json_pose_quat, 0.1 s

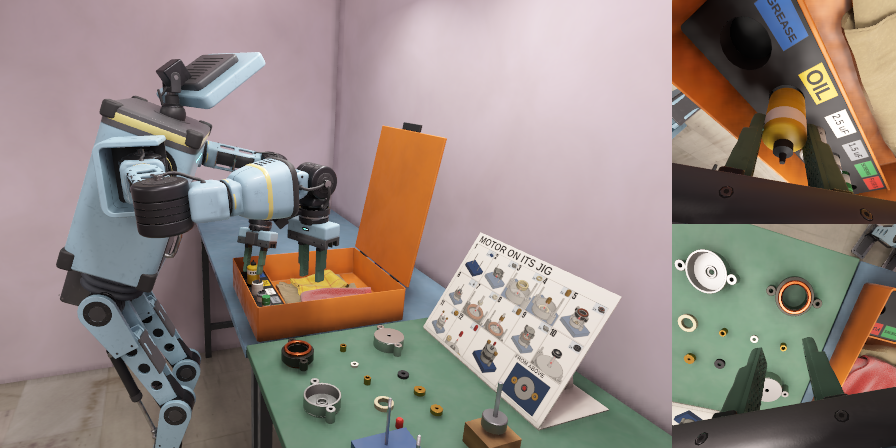R 424 -455 245, 0 -1 -100, -64 77 0, 36. L 298 -61 101, -15 -24 -96, 83 -55 0, 36. Base. Camera 291 -1415 642, 18 94 -28, 98 -17 5
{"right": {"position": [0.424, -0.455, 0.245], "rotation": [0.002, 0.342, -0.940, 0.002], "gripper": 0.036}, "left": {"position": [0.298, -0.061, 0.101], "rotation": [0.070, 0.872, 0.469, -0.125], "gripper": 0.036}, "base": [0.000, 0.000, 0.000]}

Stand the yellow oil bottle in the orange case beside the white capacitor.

{"right": {"position": [0.424, -0.454, 0.246]}, "left": {"position": [0.298, -0.061, 0.095], "gripper": 0.026}}
